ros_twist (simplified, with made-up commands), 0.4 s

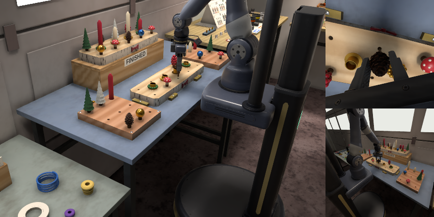R 357 -7 101, 0 0 -100, -49 87 0, 35. Base. Camera -281 1282 680, 42 -76 -49, -86 -50 4

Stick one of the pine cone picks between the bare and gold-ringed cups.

twist: {linear: {x: -0.002, y: -0.001, z: -0.046}, angular: {x: 0.00, y: 0.00, z: 0.00}}
gripper: {position: 0.032}
cmd_vel: {linear: {x: 0.000, y: 0.000}, angular: {z: 0.000}}
